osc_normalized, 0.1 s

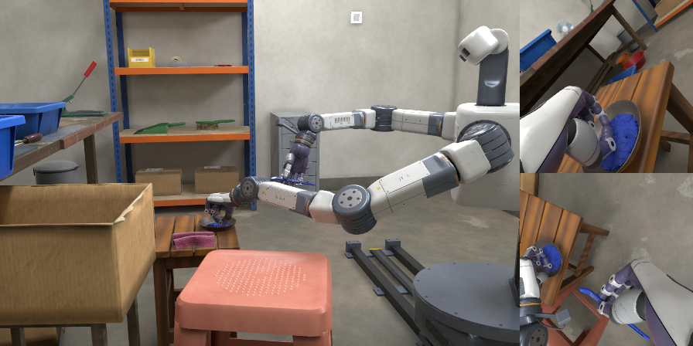R 645 11 562, -2 91 -42, 37 -38 -84, 0, tips 15 40 125, 21 56 126, 4 54 126, -13 51 122, -28 51 109. L 829 165 438, 42 -3 -91, -85 35 -40, 0, tips 18 -39 107, 19 -52 108, 7 -45 63, -10 -43 56, -22 -42 51. Camera 166 1477 898, 35 -91 -20, -93 -36 -1

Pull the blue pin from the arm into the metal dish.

[0.000, 0.000, 0.000, 0.000, 0.000, 0.000, 1.00, 0.007, -0.006, 0.001, 0.000, 0.000, 0.000, 0.000, 0.000, 0.000, 0.000, 0.000, 0.000, 0.000, 0.000, 0.000, 0.000, 0.000, -0.012, 0.000, 0.000, 0.000, 1.00, 0.000, 0.000, 0.000, 0.000, -0.006, 0.000, 0.000, 0.000, 0.000, 0.000, 0.000, 0.000, 0.000, 0.000, 0.000]
